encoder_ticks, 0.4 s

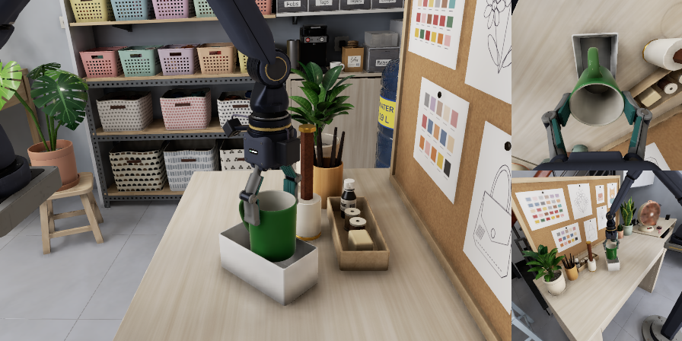R joints -15 40 5 110 -7 30 68, 491 130 136, 0 0 -100, 68 73 0, 77. Camera 507 -476 454, -6 92 -38, 100 5 -4
1881,2509,2109,3296,1971,2391,2817,77

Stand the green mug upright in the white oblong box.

1870,2581,2095,3287,1967,2327,2821,66
